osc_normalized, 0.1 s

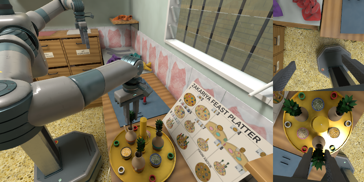R 405 -553 175, -2 1 -100, -100 -10 2, 32. L 415 195 326, 0 0 -100, 0 -100 0, 128. Base. Camera 204 -938 633, 42 70 -57, 86 -51 0

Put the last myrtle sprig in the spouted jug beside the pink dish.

[0.003, 0.000, -0.015, 0.000, 0.009, 0.000, 0.58, 0.000, 0.000, 0.000, 0.000, 0.000, 0.000, -1.00, 0.000, 0.000, 0.000]
